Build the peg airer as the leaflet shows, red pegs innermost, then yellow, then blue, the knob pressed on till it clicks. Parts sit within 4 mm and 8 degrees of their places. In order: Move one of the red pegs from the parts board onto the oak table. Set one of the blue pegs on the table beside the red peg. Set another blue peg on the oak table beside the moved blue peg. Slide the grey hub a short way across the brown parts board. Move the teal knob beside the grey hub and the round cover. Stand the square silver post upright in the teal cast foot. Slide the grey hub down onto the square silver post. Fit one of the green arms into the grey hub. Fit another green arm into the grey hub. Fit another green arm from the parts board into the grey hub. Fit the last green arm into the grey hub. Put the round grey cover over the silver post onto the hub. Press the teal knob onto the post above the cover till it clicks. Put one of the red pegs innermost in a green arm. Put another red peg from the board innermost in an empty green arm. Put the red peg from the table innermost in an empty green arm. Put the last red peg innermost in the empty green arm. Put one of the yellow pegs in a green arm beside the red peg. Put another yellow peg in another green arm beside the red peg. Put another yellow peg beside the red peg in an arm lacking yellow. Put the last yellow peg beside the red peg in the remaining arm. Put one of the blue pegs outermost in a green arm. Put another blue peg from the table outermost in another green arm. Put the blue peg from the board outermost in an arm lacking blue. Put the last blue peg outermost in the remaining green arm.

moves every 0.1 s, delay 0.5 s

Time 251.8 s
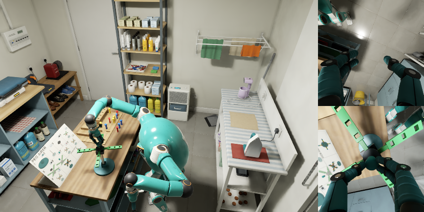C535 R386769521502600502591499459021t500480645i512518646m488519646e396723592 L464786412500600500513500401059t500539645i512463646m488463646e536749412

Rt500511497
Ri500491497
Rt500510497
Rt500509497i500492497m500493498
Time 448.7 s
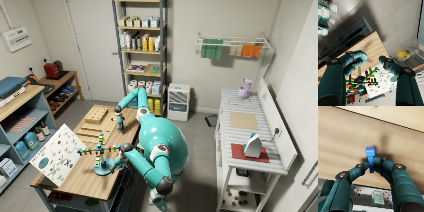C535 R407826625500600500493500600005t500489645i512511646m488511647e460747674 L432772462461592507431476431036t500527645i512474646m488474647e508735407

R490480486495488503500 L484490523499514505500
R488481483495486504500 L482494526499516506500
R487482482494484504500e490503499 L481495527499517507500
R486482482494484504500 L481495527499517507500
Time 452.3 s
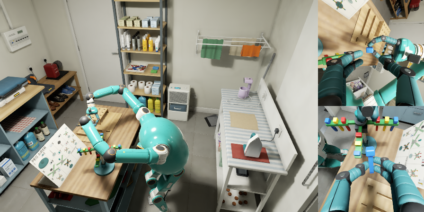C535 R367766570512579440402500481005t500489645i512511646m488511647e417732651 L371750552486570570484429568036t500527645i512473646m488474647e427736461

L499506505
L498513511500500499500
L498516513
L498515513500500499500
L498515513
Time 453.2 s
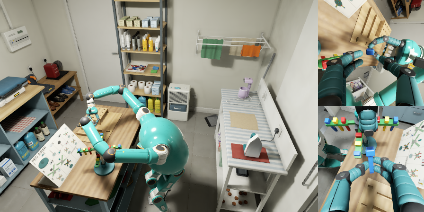C535 R367766570512579440402500481005t500489645i512511646m488511647e417732651 L370754555486571569483429569036t500527645i512473646m488474647e426738463

hold
hold
hold
hold
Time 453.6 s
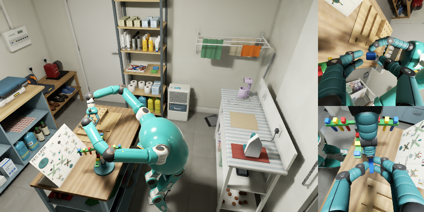C535 R367766570512579440402500481005t500489645i512511646m488511647e417732651 L369760560487571569482429569036t500527645i512473646m488474647e424741467

L500500501t500492500i500508500m500509500
L500500501499500499500t500499500i500501500m500501500
Lt500495499i500504499m500505499
Lt500496500i500504500m500505500
Lt500496500m500505500
Lt500497501m500504501
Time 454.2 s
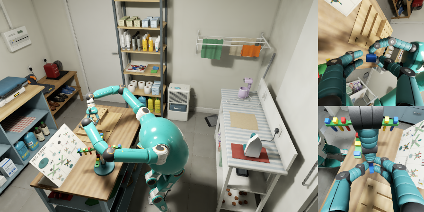C535 R367766570512579440402500481005t500489645i512511646m488511647e417732651 L369761561487571569482429569036t500527645i512474646m488474647e424741467

Lt500496500i500504500m500504500
Lt500499500i500501500m500502500
Lt500495498i500503499m500505498
Lt500492497i500506498m500507497
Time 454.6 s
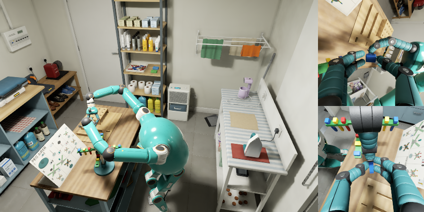C535 R367766570512579440402500481005t500489645i512511646m488511647e417732651 L369761562487571569482430569024t500521645i512479646m488480646e424741468

Lt500491497
Lt500490497i500507498m500508498
Lm500508498
Li500507498
Rt500508497i500493498m500492497 Lt500490496i500508498m500509497
Rt500503499i500498499m500497499
Rt500499500i500501500m500501500
Rt500498500i500502500m500502500
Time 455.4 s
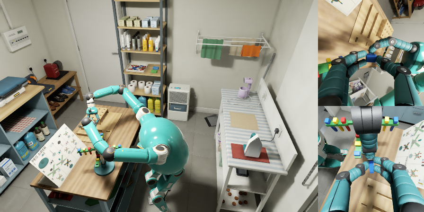C535 R367766570512579440402500481005t500489645i512511646m488511647e417732651 L369761562487571569482430569019t500518645i512482646m488483646e424741468

Rt500497500i500503500m500504500
Rt500496500i500504500m500504500 Lt500490496
Rt500492500i500507500m500507500 Lm500510496
Li500509497
Ri500504500
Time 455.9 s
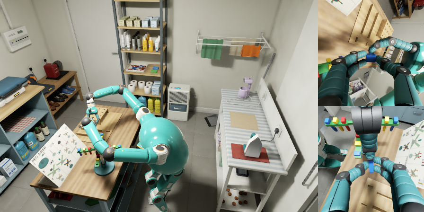C535 R367766570512579440402500481008t500488646i512512647m488512647e417732651 L369761562487572569482430569018t500518645i512482646m488483647e424741468

Lt500489496
Lt500488496
hold
hold
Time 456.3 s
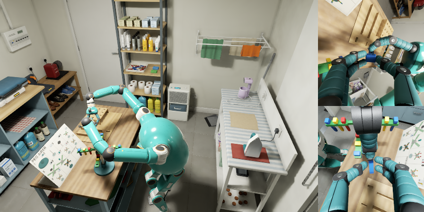C535 R367766570512579440402500481018t500482646i512517647m488517647e417732651 L369761562487571569482430569018t500518645i512482646m488483647e424741468

R500499500
hold
hold
R500499502
R498491507 Li500512496m500504499
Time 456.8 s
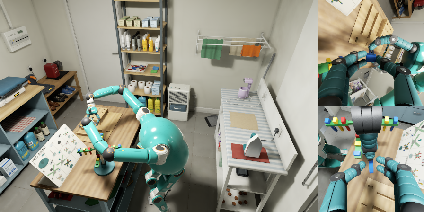C535 R367766570512579440402500481024t500479646i512520647m488520647e417732651 L369761562487571569482430569018t500518645i512482646m488484646e424741468

R497483512 Lt500491496i500512496m500501500
R497479515 Lt500492497i500510497m500500501
R497479516 Li500509497
R496479516 Lt500493497
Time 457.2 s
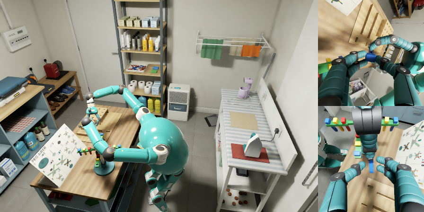C535 R367766570512579440402500481024t500479646i512520647m488520647e417732651 L369761562487571569482430569015t500516645i512482646m488488645e424741468

R497480515 Li500508498
R498487509 Lt500494498m500499500
hold
R500500500 Lt500495498i500510496
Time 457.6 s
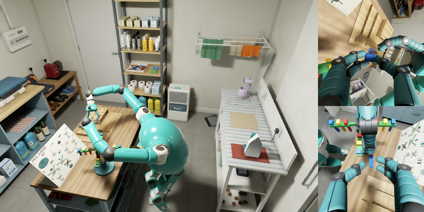C535 R366760575512579440402500481024t500479646i512520647m488520647e418731651 L369761562487571569482430569014t500516645i512481647m488488645e424741468

hold
R500501501t500496500i500504500m500504500 L500498499
R501504507503503500500t500492500i500508500m500508500 L502491493498503502500i500510497
R501507513505507499500 L504484486496507503500t500493498i500511497m500501500
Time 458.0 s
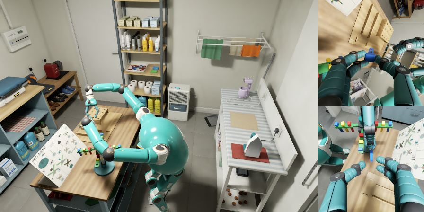C535 R365752581512579440402500481024t500479646i512520647m488520647e418730651 L369761562487571569482430569014t500516644i512481647m488488646e424741468

R502508516506509499500 L505482482495510504500t500493497
R502509516507509498500 L506484479494512504500
R502510516507508498500 L507489474493514505500
R501509516506508498500 L508493470492515506500t500494498i500510497m500500501
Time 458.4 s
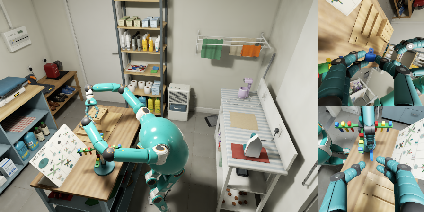C535 R365752581512579440402500481025t500478646i512520647m488521647e418730651 L369761561487572569482430569015t500516645i512481646m488487645e424741468

R501509516506508499500 L509495469491516506500i500511496
R502509516506508499500 L509495469491517506500
R502509516507509498500 L509495470491517506500i500509497m500499500
R502509517507509498500 L509495470491517506500t500494498i500508497
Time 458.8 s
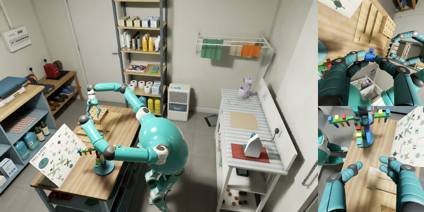C535 R365756587507584446400503493040t500471646i512528647m488528647e422732654 L371754554492576565495435575014t500516644i512481647m488488645e425737467

R502509516506508498500 L509494470491516506500t500495498m500498500
R501509516506508499500 L509495469491516506500
R501509516507508499500 L509495469491516506500i500510497
R502509516507508498500 L509495469491517506500t500494498m500499500
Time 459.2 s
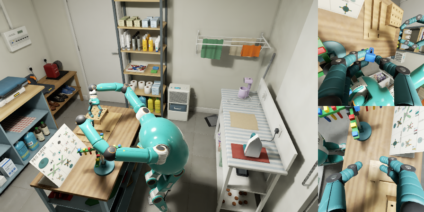C535 R366760594503588453400506505040t500471646i512528647m488528647e425733657 L375752541499582557519445581015t500516645i512481647m488488646e427734464

R502510516506509498500 L509495470491517506500i500511496m500501500
R501510516506509498500 L510495470491516506500e510490488
R501509516507508498500 L510495470491516506500e513485487
R502509516507508499500 L510494469491517506500e516481487
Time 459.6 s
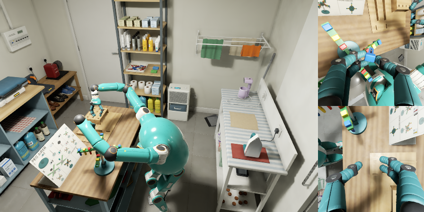C535 R366764601500592462402507519040t500471646i512528647m488528647e427734660 L379750527503589545544458579015t500516645i512481647m488487646e429731460

R502509516506508499500 L509495469491517506500m500499501e517484486
R502509516506508498500 L510495470491516506500e517485486
R501510516507509498500 L509497470491516506500e517488485
R501509516507509499500 L509498470492516506500i500508497m500499500e518488484
